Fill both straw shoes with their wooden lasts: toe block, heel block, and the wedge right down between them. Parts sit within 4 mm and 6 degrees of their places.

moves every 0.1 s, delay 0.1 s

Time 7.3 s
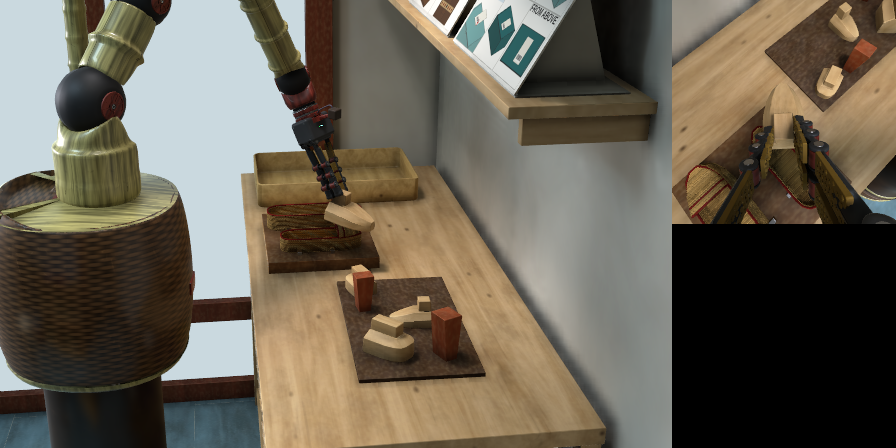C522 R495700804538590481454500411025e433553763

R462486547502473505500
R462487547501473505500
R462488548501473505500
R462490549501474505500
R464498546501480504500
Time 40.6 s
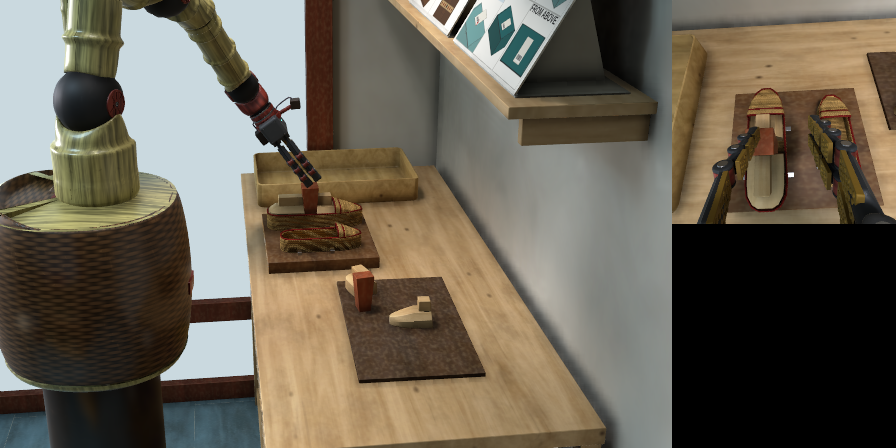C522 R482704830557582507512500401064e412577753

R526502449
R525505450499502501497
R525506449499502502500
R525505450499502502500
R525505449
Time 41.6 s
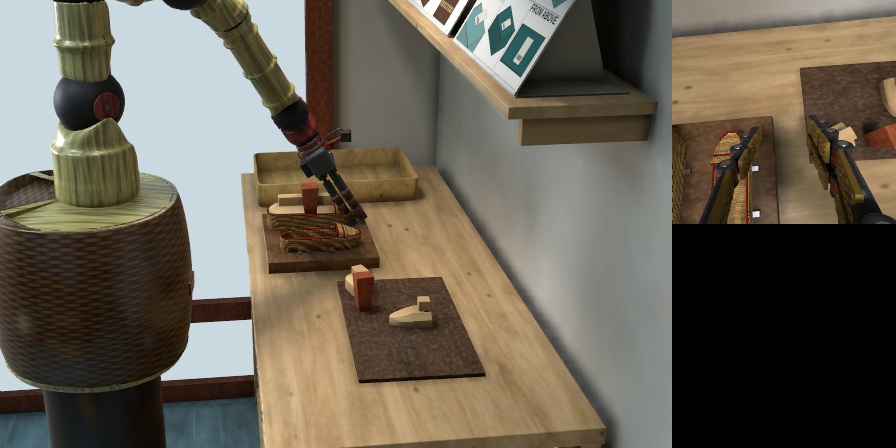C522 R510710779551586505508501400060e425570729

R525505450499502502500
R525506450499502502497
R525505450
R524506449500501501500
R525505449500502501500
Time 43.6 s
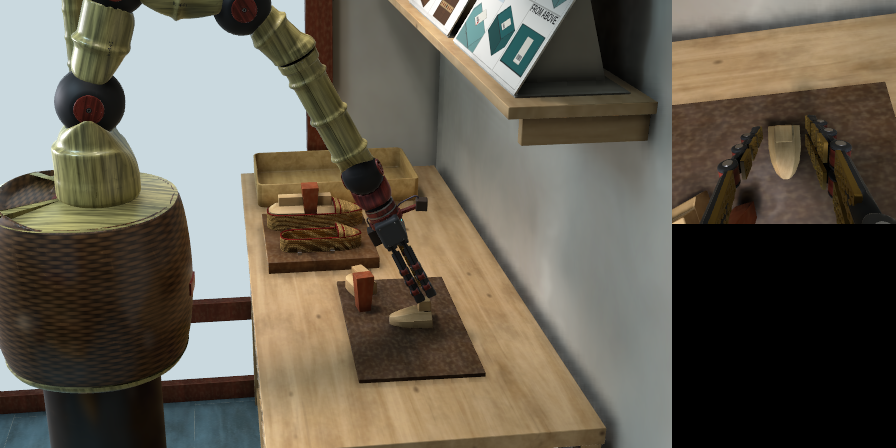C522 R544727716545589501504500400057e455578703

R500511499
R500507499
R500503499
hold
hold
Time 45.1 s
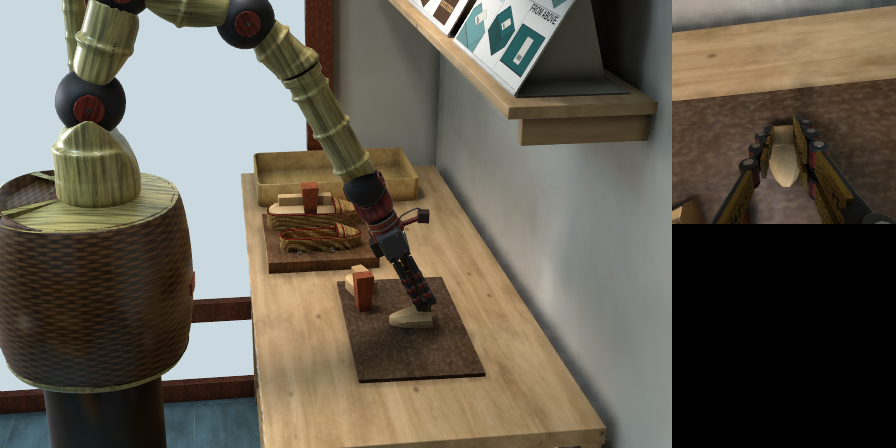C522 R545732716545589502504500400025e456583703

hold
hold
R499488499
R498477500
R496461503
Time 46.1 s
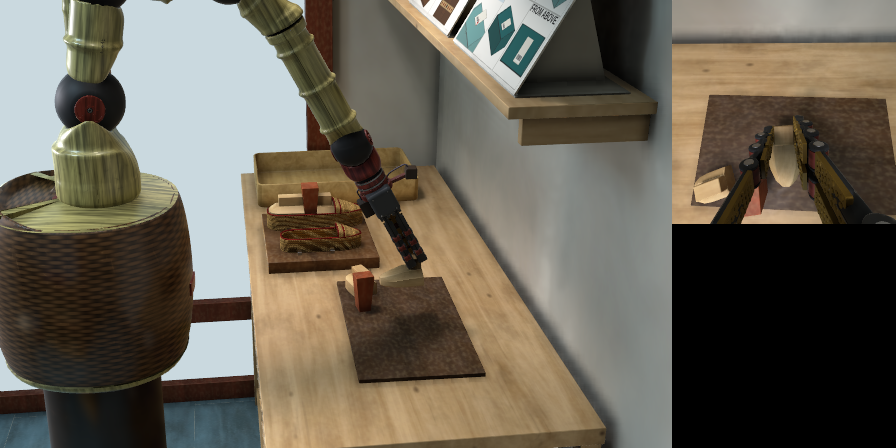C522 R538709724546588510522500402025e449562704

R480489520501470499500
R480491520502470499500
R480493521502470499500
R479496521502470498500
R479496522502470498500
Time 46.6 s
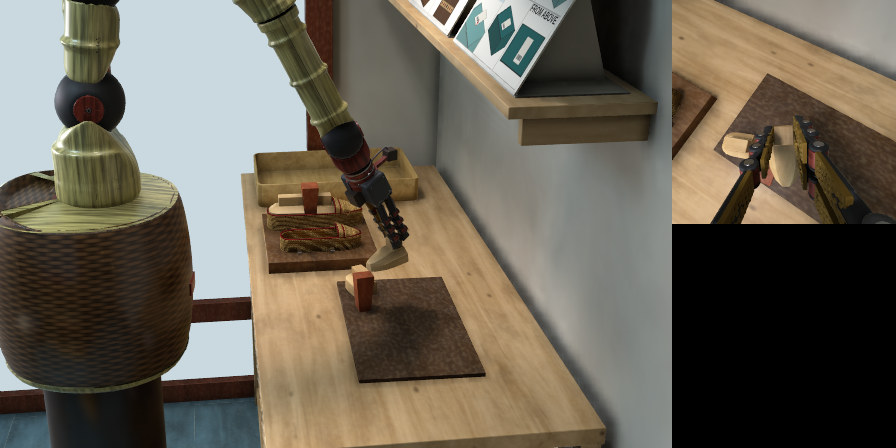C522 R527704736536586536571500430025e446555701

R479497522502470499500
R480497522502470500500
R482497522503469500500
R482498523503469500500
R481498523503470500500
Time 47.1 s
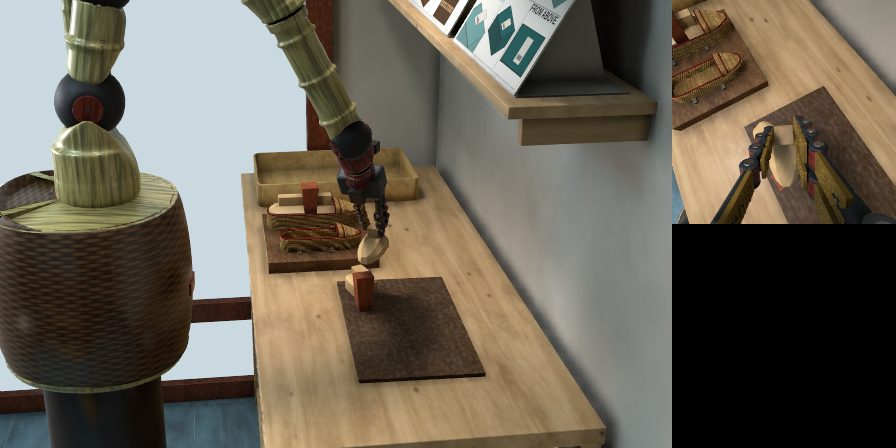C522 R519703747516585551596500471025e450556701

R480497523503470500500
R481496523503470500500
R482497523503470500500
R482497524503471500500
R482497525503471501500
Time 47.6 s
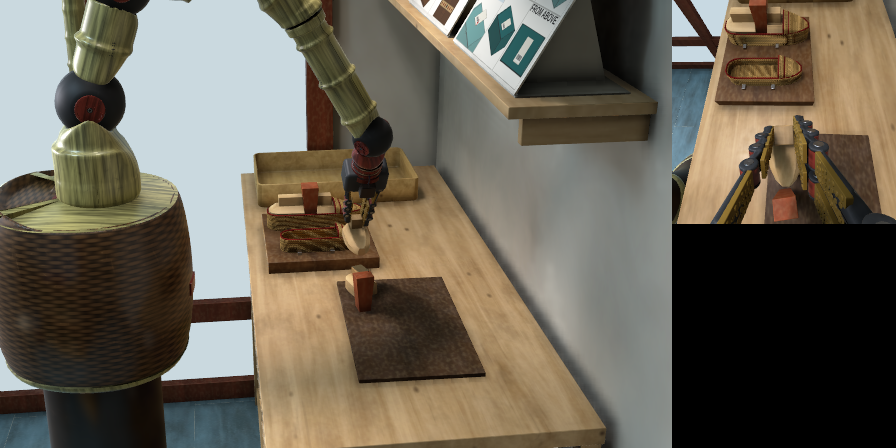C522 R510703759487582555597500523025e457560706

R482497525502470501500
R482497525502470501500
R482497525502471501500
R481497525502471502500
R481497525502471502500
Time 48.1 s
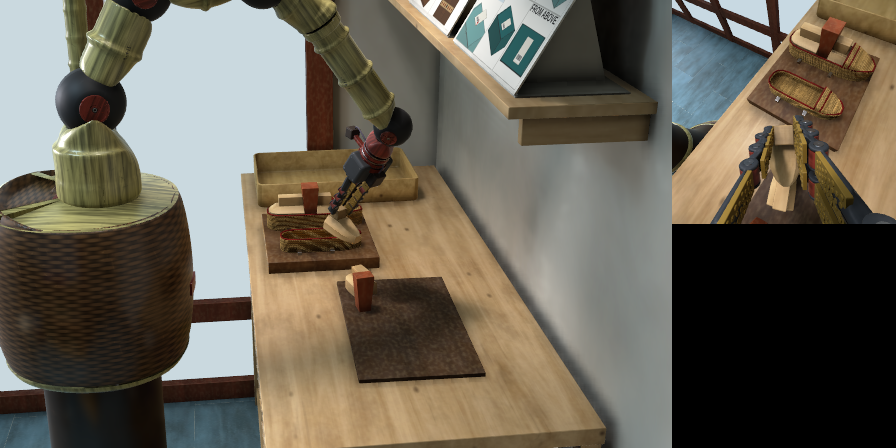C522 R500702774455580541568501573025e464568720

R481497526502471502500
R481498526502471502500
R481498526501471502500
R480499527501471502500
R478501529501472502500
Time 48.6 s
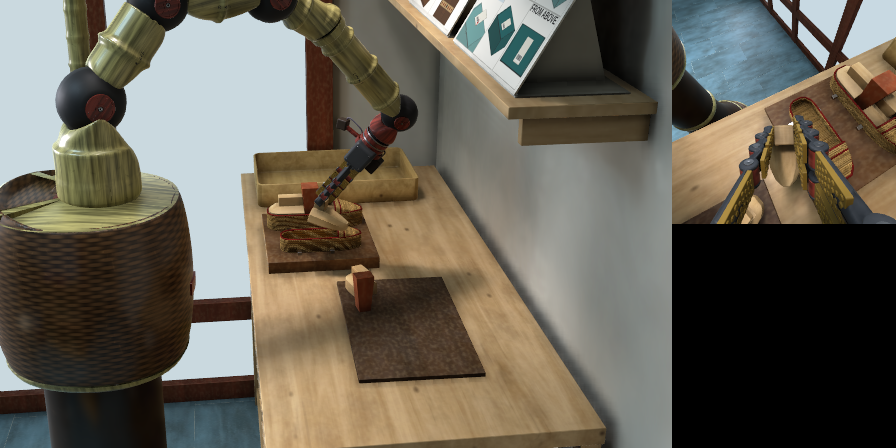C522 R490702788438577514522501598025e465578738

R476504530501473503500
R475508531500478502500
R475513530500484501500
R481516520501492501500
R490515509
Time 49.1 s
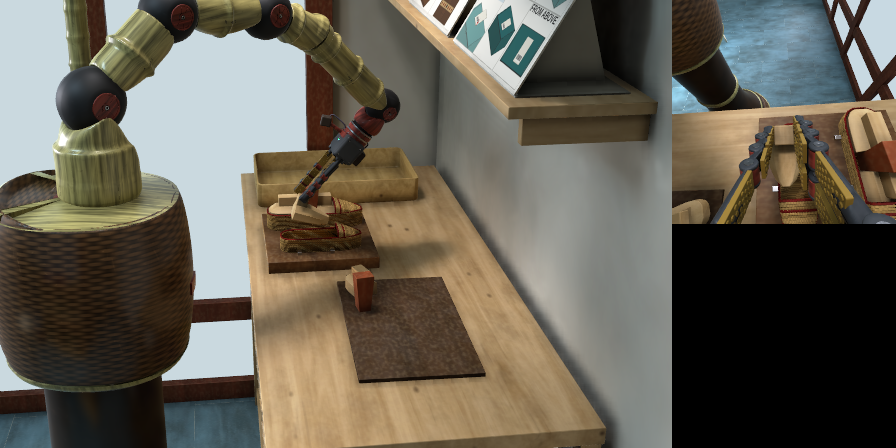C522 R479708804434575490487501599025e461591755

R497508501501501500500
R499501499
R499498499
hold
hold
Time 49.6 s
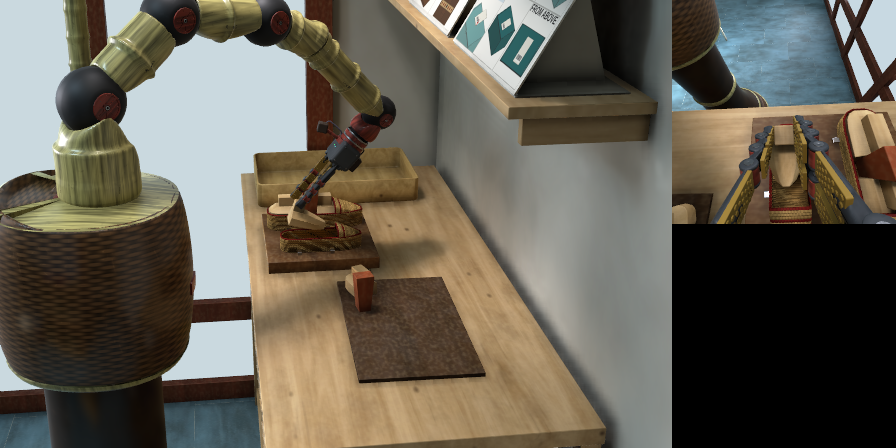C522 R478711804434575491487500599025e461592755

hold
R502502500
R504505501
R506508502
R507507502
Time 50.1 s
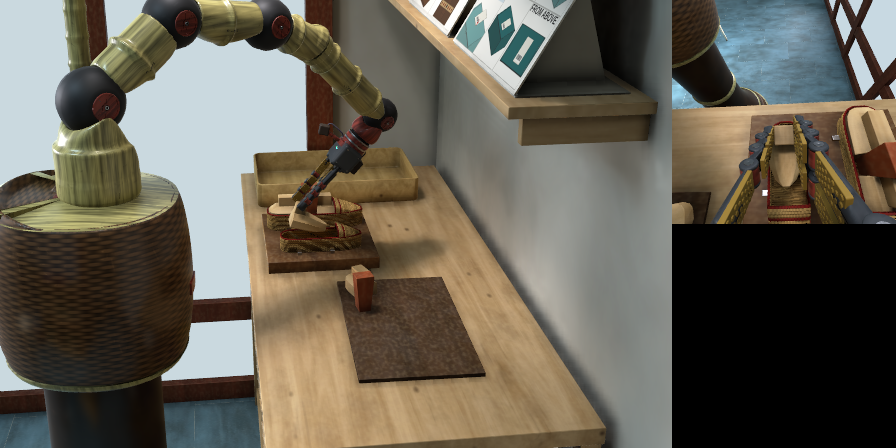C522 R479713805434574491487500599025e462595756

R507507501
R508506500
R508505499
R508505499500500498500
R506505500501500496500
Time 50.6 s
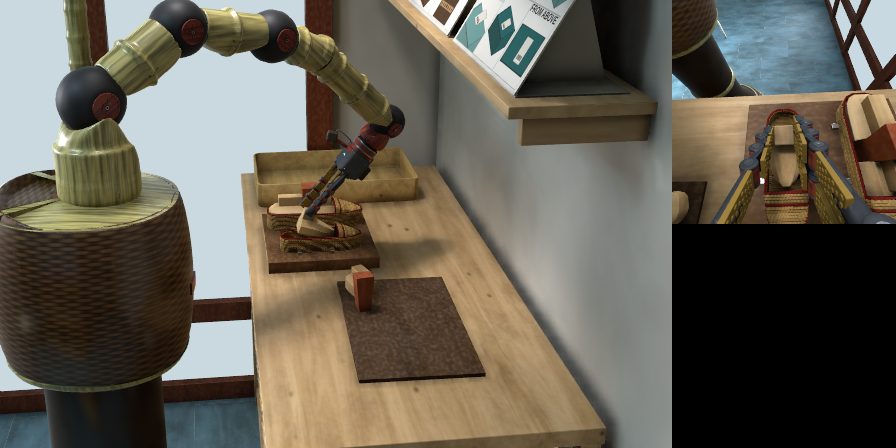C522 R485718806434575491487501599025e464602757

R505505500501500494500
R504505499501500493500
R503505499501500491500
R503505500502500490500
R503504500502500489500
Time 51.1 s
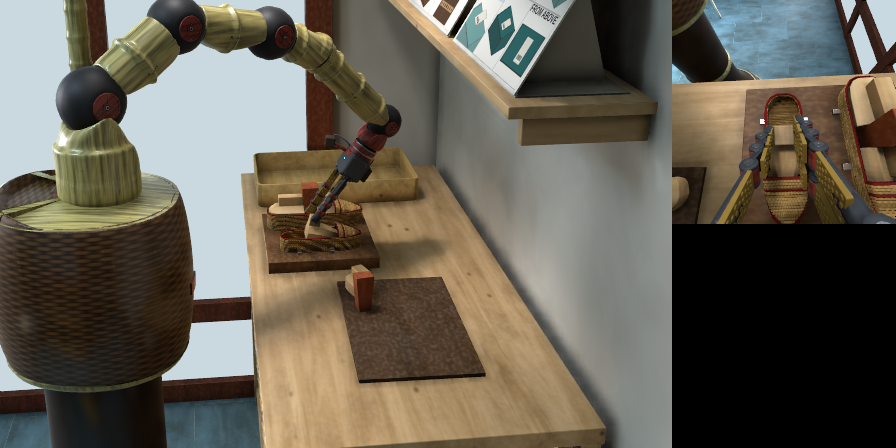C522 R487722806445583493487500599025e462598756

R505503500501500490500
R506502500501500492500
R509501500501500495500
R511500500501500497500
R511499501
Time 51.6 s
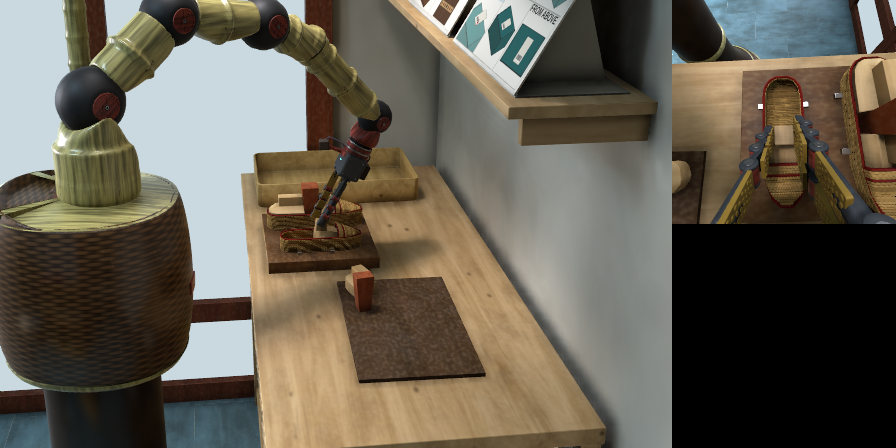C522 R491724807455589494487500599025e460595756

R509499500
hold
hold
hold
hold
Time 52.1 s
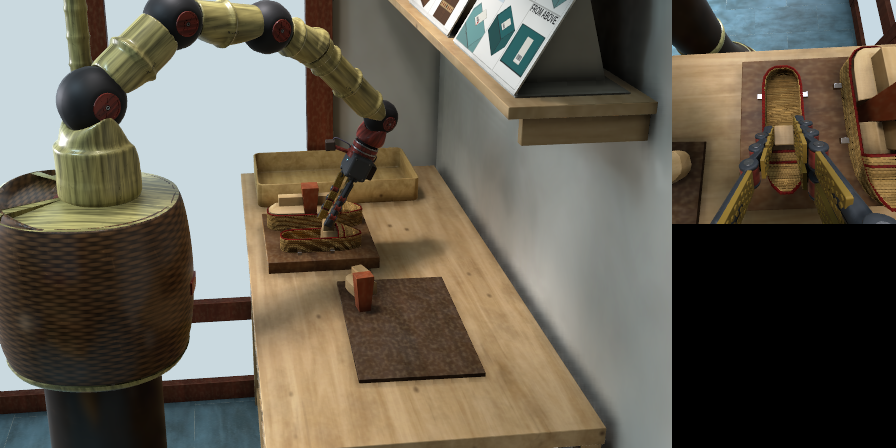C522 R494724807456589494487500599025e461596756

hold
hold
R499498499500500500518
hold
hold
hold
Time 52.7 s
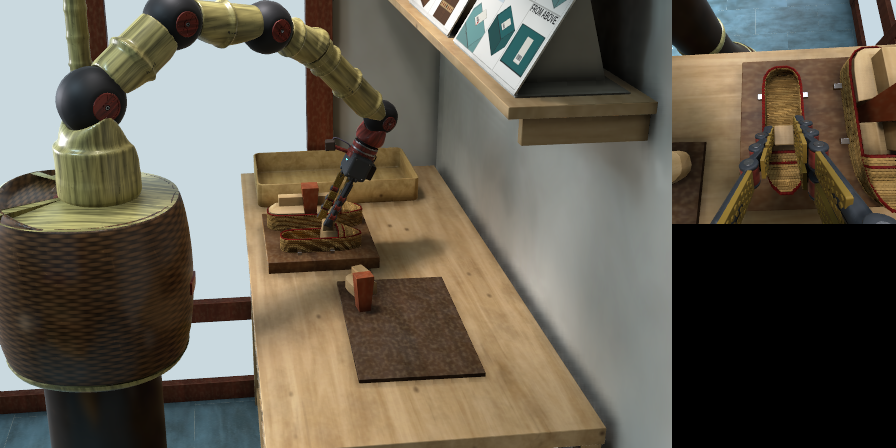C522 R494724807455589494487500599026e461597756

hold
hold
hold
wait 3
R500489499
R502480498500499500500
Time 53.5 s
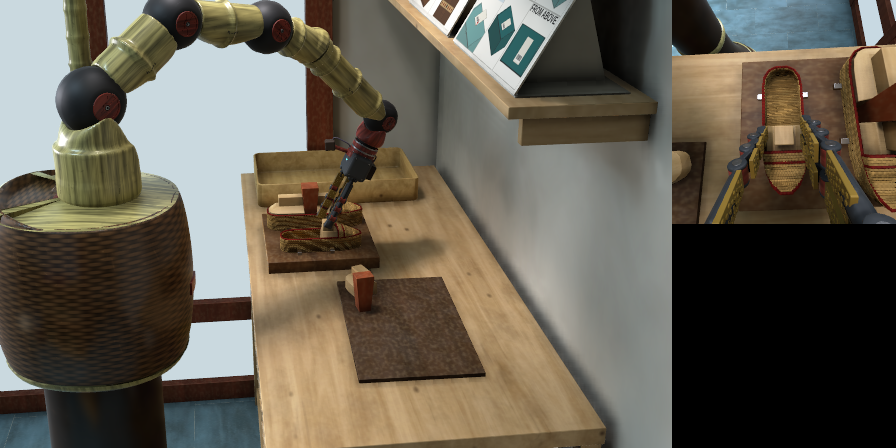C522 R494724807455589494487500599043e461596756

R506474490500495500500
R508476481500489500500
R509483477500481500500
R508491476500475500500
R507497477499471501500
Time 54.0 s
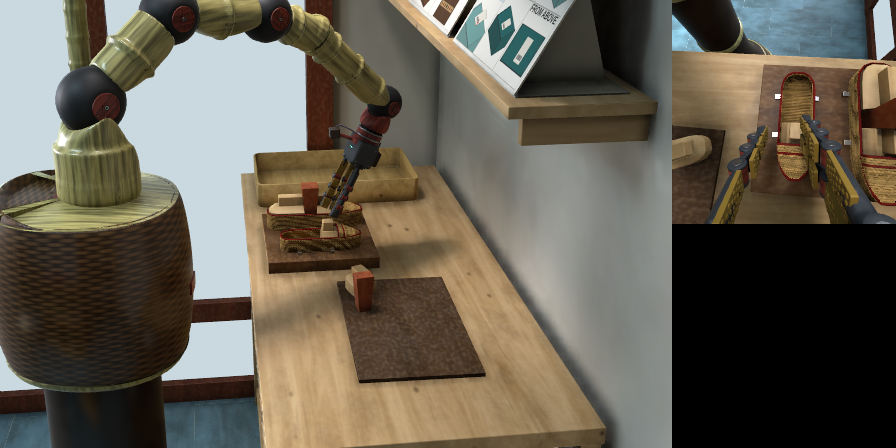C522 R498714801457589488472500596043e461590754

R507499477499471500505
R506500477499471500500
R505499476499470500509
R505500476499470500500
R505501477499470500507
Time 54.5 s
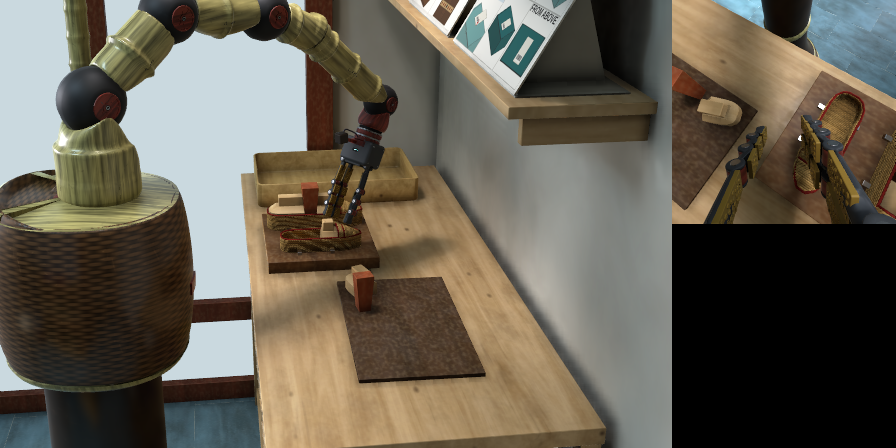C522 R502715789470589466425500566052e459588756

R505502476499471500500e492500502
R505502477500471499500e491497500
R504502476500470499500e490494499
R505501476499470499500e490492498
R505503475499471499500
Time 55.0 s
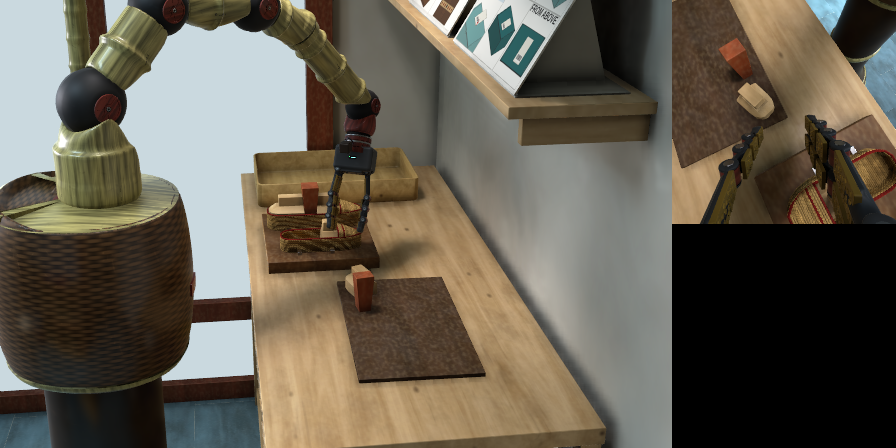C522 R505716777491589455402500519056e453582754

R504504475499471500503
R504504476499471500500
R504504476500471499500
R505506475500474499500
R505507474500479499500
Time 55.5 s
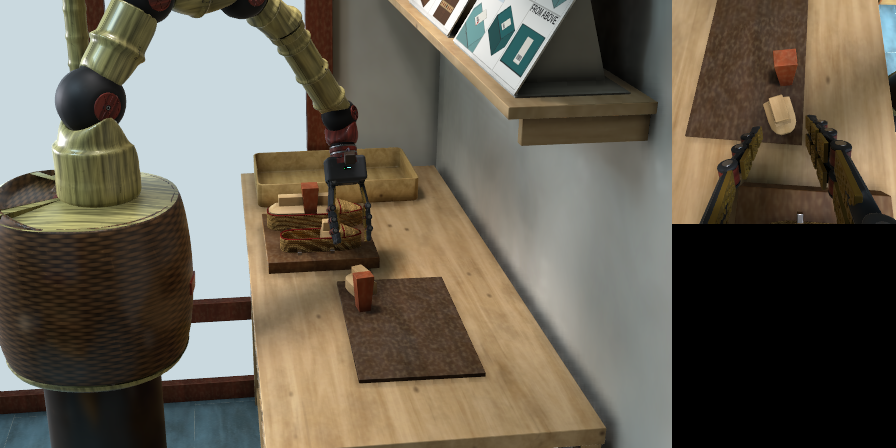C522 R508719764515588456405500468059e448575748

R505510479500487500500
R504511486500494500500
R502507492
hold
hold
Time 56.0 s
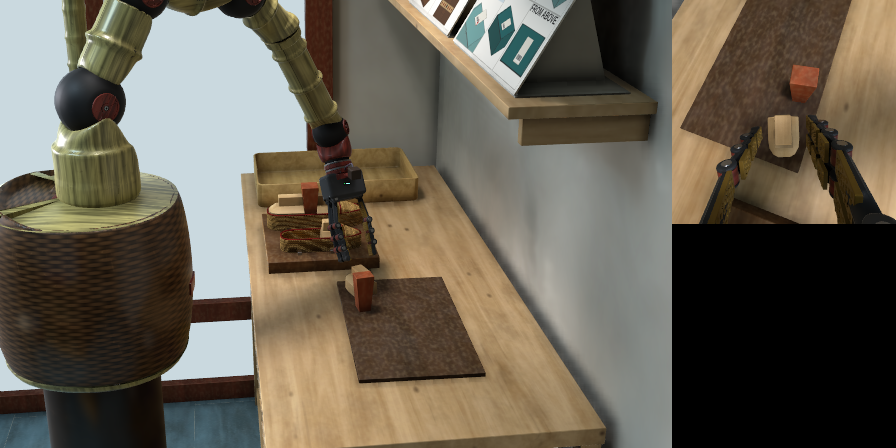C522 R511724757522588459412500453059e449576746

hold
hold
R499499499
hold
R499499499
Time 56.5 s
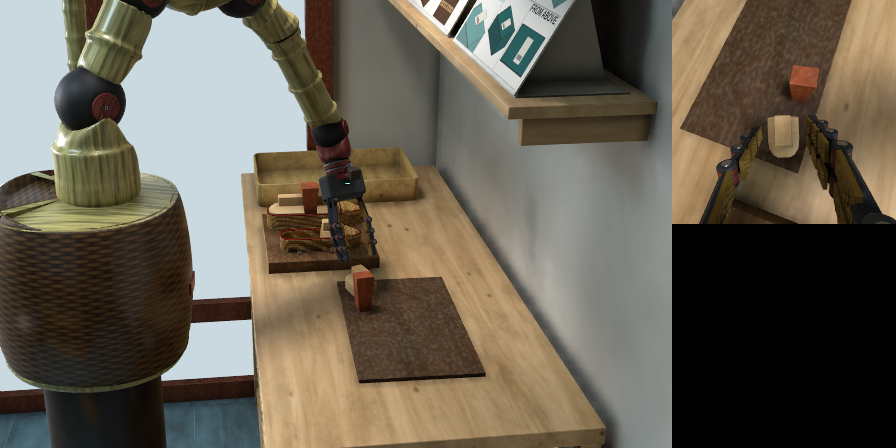C522 R511724757522588459412500453059e449576746

hold
hold
R499504498500500500486
R500509498
R500513497
R500511498
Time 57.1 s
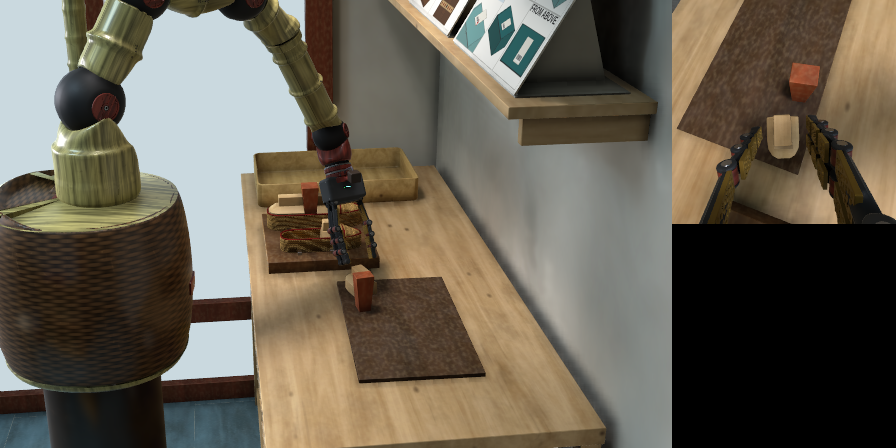C522 R511727756522588458412500453057e451579746

R499510497
R500507498
R499504498
hold
hold
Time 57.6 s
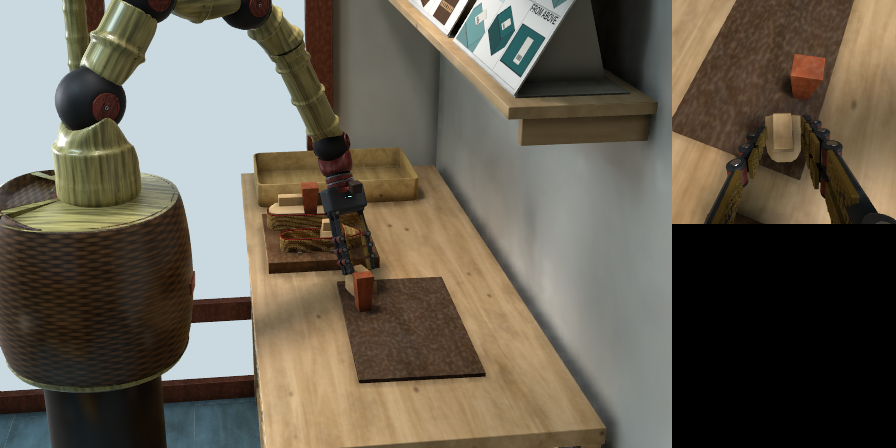C522 R511732756522588458411500453045e452582747

R499498499500500499469
hold
hold
hold
hold
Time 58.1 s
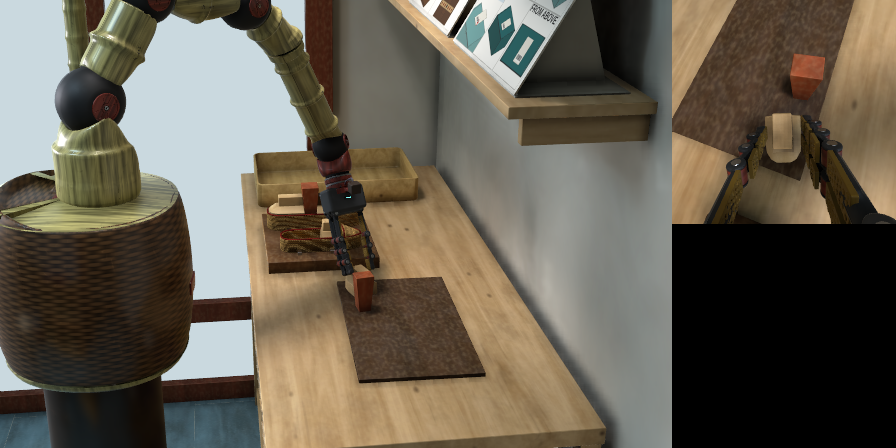C522 R511732756522588458412500453043e451582747

hold
hold
hold
hold
hold
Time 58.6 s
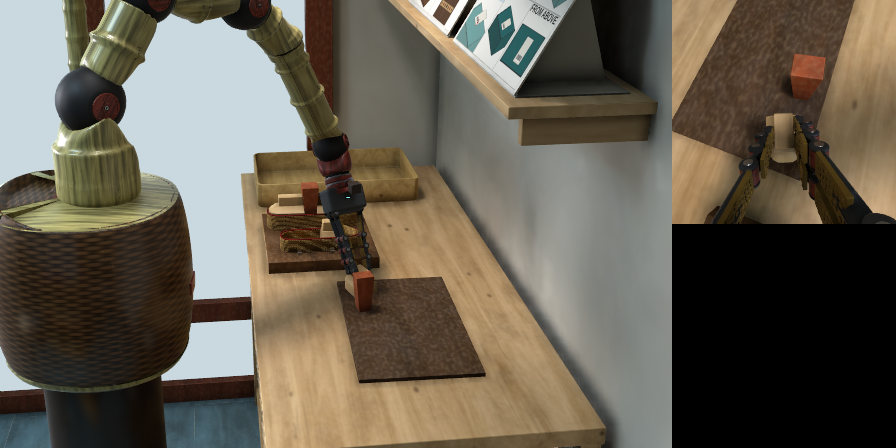C522 R511732756522588458412500453025e451582747

hold
hold
R498490499
R497481501
R494470509500498500500
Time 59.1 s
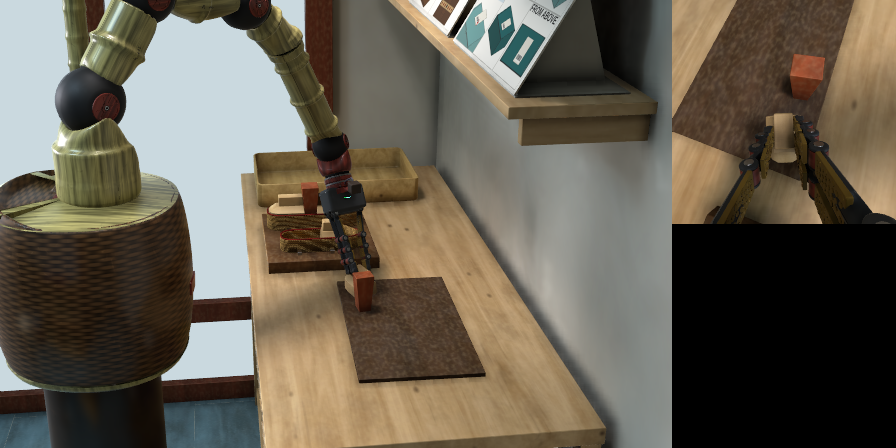C522 R511730756522588458412500453025e450580746

R488466515499494500500
R483469520498488499500
R482476522497484498500
R482482522497482498500
R482484521497481498500
